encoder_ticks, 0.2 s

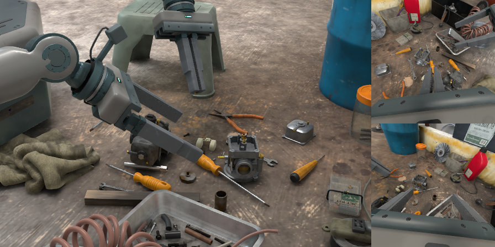R joints 51 27 -66 101 -143 50 24, 703 21 167, 56 55 -61, 70 -71 0, 128. L joints 63 59 -85 116 53 -41 -138, 623 214 158, 49 -44 -75, -47 -86 19, 5. Torso joints 17. Camera 1064 -588 590, -44 75 -50, 86 51 1
2625,2360,1297,3199,422,2616,2327,128,2769,2720,1082,3366,2652,1582,477,5,17

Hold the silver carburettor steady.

2686,2381,1207,3194,433,2562,2382,128,2765,2722,1083,3362,2649,1598,471,0,18
